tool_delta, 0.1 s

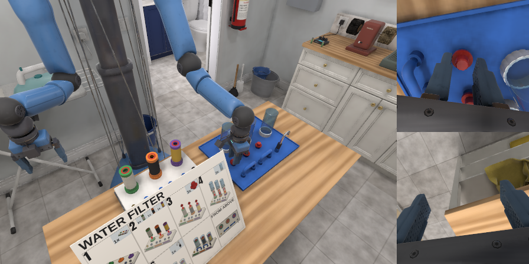R -504 579 435, 0 100 0, 88 0 47, 94. L 160 679 545, 0 100 0, -31 0 95, 30. Base. Camera 727, 1 70 72, 100 -2 0

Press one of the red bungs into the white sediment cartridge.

R500500500 L500500510500500499470 B500500500
